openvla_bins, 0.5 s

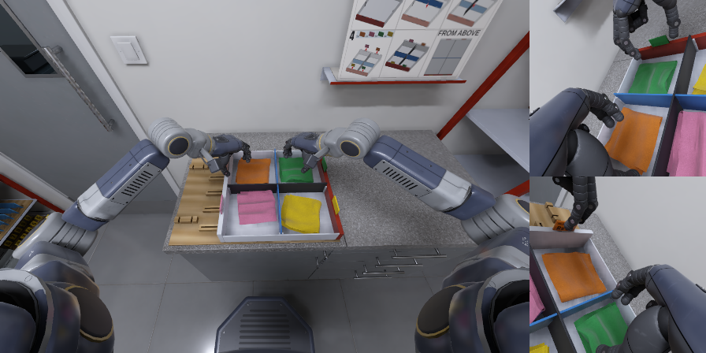R 101 -48 628, -9 52 85, -60 -71 37, 59, tips 15 10 125, 24 84 126, 6 84 125, -10 40 66, -21 39 59. L -88 -35 612, 9 53 84, -70 64 -33, 61, tips 14 -9 124, 24 -85 126, 7 -85 125, -10 -40 66, -21 -39 60. Base. Head 0 52. Camera 641, 0 -61 -79

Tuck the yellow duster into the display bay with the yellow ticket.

162 144 109 128 150 156 224 128 123 128 128 132 128 128 132 128 128 128 128 128 128 128 142 160 99 126 121 125 226 128 132 128 128 124 128 128 125 128 128 128 128 128 128 128 128 128 128 128 128
